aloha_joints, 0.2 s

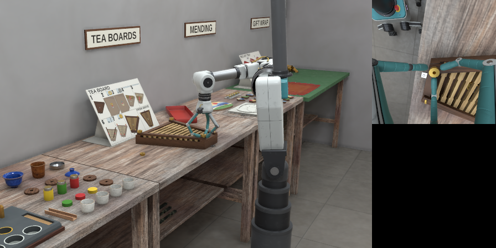R joints 51 91 -53 124 -94 84 -112, 352 -367 38, 0 0 -100, 83 -56 0, 32, tips 0 -23 167, 20 12 167, -19 11 167. Torso joints 287. Base. Camera -27 1683 687, 21 -94 -26, -97 -22 1
[0.882, 1.580, -0.919, 2.167, -1.644, 1.464, -1.952, 0.19, 0.000, -0.023, 0.167, 0.020, 0.012, 0.167, -0.019, 0.011, 0.167, 0.287, 0.000, 0.000, 0.000]

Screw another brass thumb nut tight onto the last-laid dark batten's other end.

[0.870, 1.580, -0.907, 2.171, -1.651, 1.464, -2.558, 0.19, 0.000, -0.023, 0.167, 0.020, 0.012, 0.167, -0.019, 0.011, 0.167, 0.287, 0.000, 0.000, 0.000]
